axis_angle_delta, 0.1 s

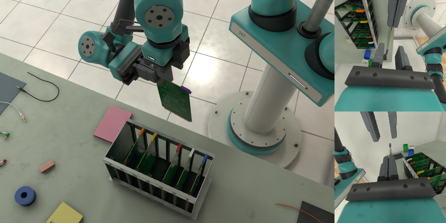R 675 -24 291, -29 95 14, 95 30 -7, 1. L 661 24 351, -9 7 -99, -95 -31 7, 30. Camera 939 375 922, -31 -40 -86, -79 61 0

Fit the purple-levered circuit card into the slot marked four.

right position: 0.0 0.0 0.0; rotation: 0.53 -0.81 0.25 0.2; gripper: 0.0
left position: 0.0 -0.1 -0.9
